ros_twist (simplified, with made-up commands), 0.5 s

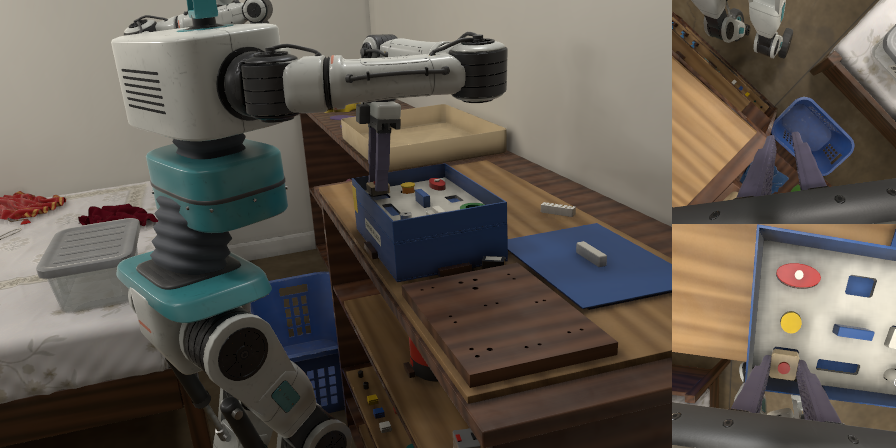R 335 -128 126, -10 4 -99, -43 -90 1, 39. L 375 319 215, 0 0 -100, -46 89 0, 25. Base. Camera -472 -1098 510, 54 76 -35, 79 -61 -10

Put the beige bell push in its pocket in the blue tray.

right_twist: {linear: {x: -0.003, y: 0.000, z: -0.014}, angular: {x: 0.00, y: 0.00, z: 0.00}}
right_gripper: {position: 0.029}
left_twist: {linear: {x: 0.000, y: 0.000, z: 0.000}, angular: {x: 0.00, y: 0.00, z: 0.00}}
left_gripper: {position: 0.025}
cmd_vel: {linear: {x: 0.000, y: 0.000}, angular: {z: 0.000}}
